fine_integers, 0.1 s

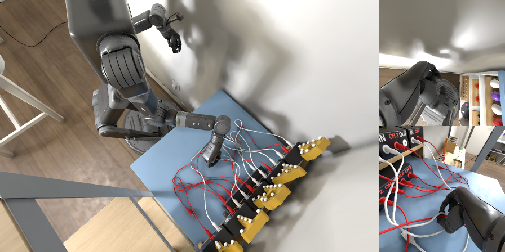R 267 -509 18, 18 -38 -91, -91 -41 -1, 0, tips 17 39 106, 20 49 107, 6 45 63, -10 43 56, -22 42 51. L 260 115 110, 3 -64 -77, -54 -66 53, 8, tips 18 -31 106, 18 -63 108, 7 -44 74, -10 -41 66, -21 -39 60. Base. Camera 77 -608 940, 13 33 -94, 96 -29 3
26683,-50862,1778,23993,-15648,5387,0,1746,3892,10591,1952,4934,10699,636,4482,6259,-975,4341,5555,-2207,4183,5091,26001,11465,10996,23735,-6826,2854,766,1751,-3070,10635,1817,-6305,10815,651,-4367,7374,-982,-4056,6589,-2133,-3875,5953,0,0,0

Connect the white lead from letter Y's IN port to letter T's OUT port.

26260,-50976,1720,23800,-15792,5294,0,1776,4373,10356,1987,4602,10532,633,4465,6279,-985,4365,5537,-2175,4184,5093,26032,11445,10999,23734,-6824,2852,779,1801,-3074,10613,1820,-6370,10818,651,-4305,7373,-986,-4032,6520,-2111,-3877,5965,6,7,3
